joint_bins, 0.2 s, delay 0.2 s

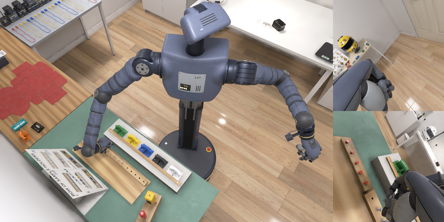R joints 12 49 -30 61 -115 99 -10, 297 -484 77, 1 21 -98, -100 2 0, 0, tips 17 36 106, 19 52 108, 6 44 71, -10 41 63, -21 40 57. L joints -44 42 52 125 40 -75 36, 302 565 343, 0 0 -100, -75 -67 0, 0, tips 21 -44 80, 18 -47 124, 6 -44 74, -10 -40 66, -22 -38 60. Torso joints 941. Base. Camera 836 36 1444, -53 -12 -84, -17 98 -3

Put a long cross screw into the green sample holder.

108 147 158 168 158 131 183 1 128 128 128 128 128 128 128 128 128 128 128 128 128 128 128 128 128 128 128 128 127 128 0 128 128 128 128 128 128 128 128 128 128 128 128 128 128 128 127 128 128 128
